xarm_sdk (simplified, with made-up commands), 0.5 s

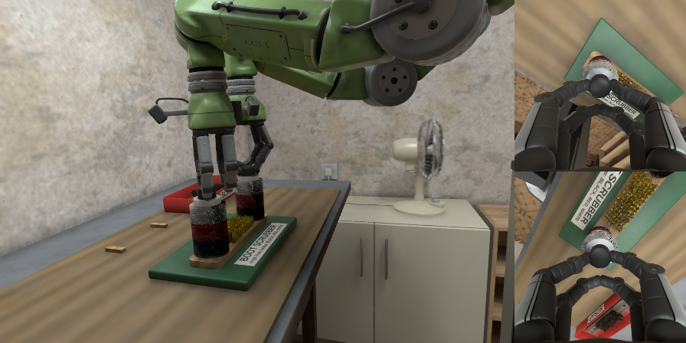R 430 -69 144, 1 0 -100, 77 63 1, 20, tips 17 -18 145, 18 18 146, -18 4 140, -18 -5 140. L 405 116 143, 0 0 -100, 57 -82 0, 20, tips 20 17 145, 18 -19 145, -18 -5 140, -18 4 140. Base. Camera 151 604 267, 34 -92 -18, -94 -34 -6
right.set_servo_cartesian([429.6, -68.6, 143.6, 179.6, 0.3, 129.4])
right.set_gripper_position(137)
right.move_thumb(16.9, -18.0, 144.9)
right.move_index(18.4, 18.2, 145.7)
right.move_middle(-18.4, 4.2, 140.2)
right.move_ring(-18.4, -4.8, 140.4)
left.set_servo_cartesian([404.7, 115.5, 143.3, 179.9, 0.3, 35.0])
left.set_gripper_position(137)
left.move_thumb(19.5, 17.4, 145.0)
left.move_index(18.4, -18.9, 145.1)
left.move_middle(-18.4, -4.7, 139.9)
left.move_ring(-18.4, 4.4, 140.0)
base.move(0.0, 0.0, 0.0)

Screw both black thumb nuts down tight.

right.set_servo_cartesian([425.4, -70.5, 147.9, 179.8, 0.0, 116.4])
right.set_gripper_position(36)
right.move_thumb(18.6, 20.0, 121.2)
right.move_index(18.4, -34.2, 104.7)
right.move_middle(-18.4, -31.4, 112.4)
right.move_ring(-18.4, 31.4, 111.6)
left.set_servo_cartesian([401.8, 118.9, 145.7, 179.8, 0.1, 21.8])
left.set_gripper_position(36)
left.move_thumb(18.2, -20.8, 120.3)
left.move_index(20.4, 32.2, 106.1)
left.move_middle(-18.4, 30.4, 112.3)
left.move_ring(-18.4, -30.6, 112.1)
base.move(0.1, 0.0, 0.0)
